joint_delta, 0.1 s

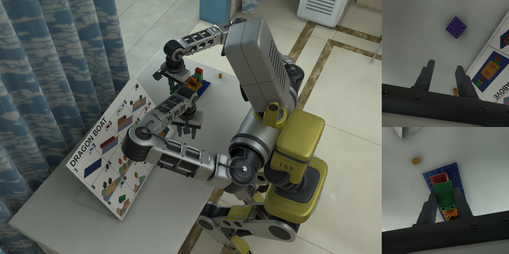R joints 93 33 -86 96 -87 96 -18, 457 -121 103, 0 -1 -100, 99 -14 0, 31. L joints 113 22 -107 120 104 -73 20, 319 40 81, 0 0 -100, 96 29 0, 40. Torso joints 233. Base. Camera -128 811 1274, 30 -54 -79, -88 -48 0

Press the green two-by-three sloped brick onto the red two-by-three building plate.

R491491496511491491477469 B500500500
